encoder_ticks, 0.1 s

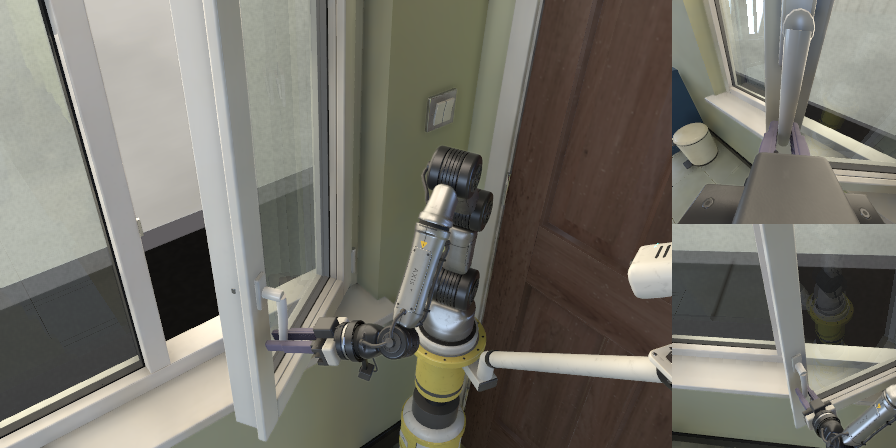R joints -42 -7 37 112 -83 70 139, 392 52 1054, 71 -61 -34, -65 -76 0, 17. Camera 561 825 1908, -28 -75 -60, -94 35 0
1574,1972,2472,3317,1105,2841,3635,17

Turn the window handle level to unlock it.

1577,1966,2460,3338,1120,2853,3569,0
